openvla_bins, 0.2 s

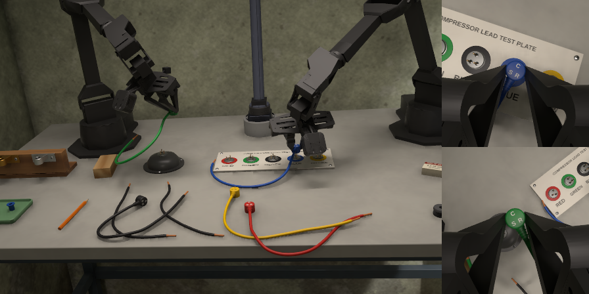R -125 -95 1231, 42 63 65, 74 17 -65, 21. L 191 0 1229, 0 62 79, 98 -14 11, 21. Camera 511, -9 -93 -37

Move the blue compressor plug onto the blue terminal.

128 128 128 128 128 128 43 127 130 129 128 128 128 63
